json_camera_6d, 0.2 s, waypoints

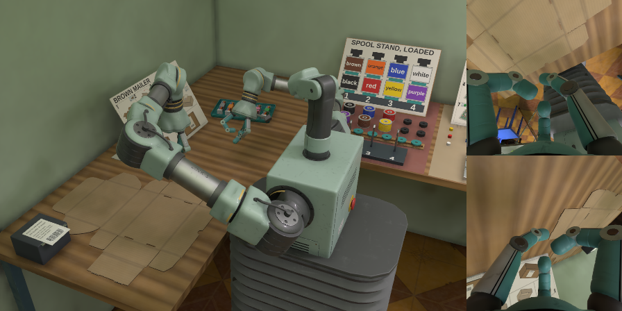R 9 -58 1801, -32 95 7, -53 -11 -84, 9, tips 0 0 146, 17 9 108, -16 10 108. L -169 -7 1440, 1 85 53, 43 -49 76, 9, tips 0 0 147, 16 -9 108, -16 -9 108. Base. Camera 1817, -1 -84 -54
{"right": {"position": [0.009, -0.058, 1.801], "rotation": [0.788, 0.306, -0.534, -0.526, -0.114, -0.843], "gripper": 0.009, "thumb": [0.000, 0.000, 0.146], "index": [0.017, 0.009, 0.108], "middle": [-0.016, 0.010, 0.108]}, "left": {"position": [-0.169, -0.007, 1.440], "rotation": [-0.902, -0.221, 0.371, 0.431, -0.487, 0.760], "gripper": 0.009, "thumb": [0.000, 0.000, 0.147], "index": [0.016, -0.009, 0.108], "middle": [-0.016, -0.009, 0.108]}, "base": [0.000, 0.000, 0.000]}

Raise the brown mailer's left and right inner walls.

{"right": {"position": [-0.046, -0.048, 1.774], "rotation": [0.839, 0.267, -0.475, -0.468, -0.092, -0.879], "gripper": 0.010, "thumb": [0.000, 0.000, 0.146], "index": [0.017, 0.010, 0.109], "middle": [-0.016, 0.010, 0.108]}, "left": {"position": [-0.169, -0.008, 1.440], "rotation": [-0.902, -0.222, 0.370, 0.431, -0.488, 0.759], "gripper": 0.010, "thumb": [0.000, 0.000, 0.147], "index": [0.017, -0.009, 0.109], "middle": [-0.017, -0.010, 0.108]}, "base": [0.000, 0.000, 0.000]}
